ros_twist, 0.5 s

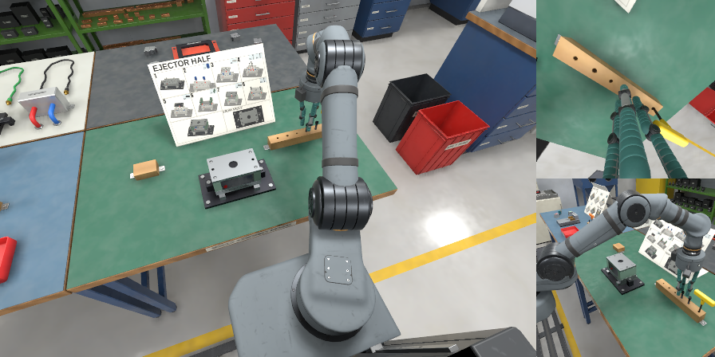R 648 -224 79, 1 0 -100, 98 -18 1, 27. Base. Camera 9 146 748, 54 -18 -82, -31 -95 0

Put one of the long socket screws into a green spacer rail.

twist: {linear: {x: 0.002, y: -0.001, z: -0.001}, angular: {x: 0.00, y: 0.00, z: 0.00}}
gripper: {position: 0.008}
cmd_vel: {linear: {x: 0.000, y: 0.000}, angular: {z: 0.000}}
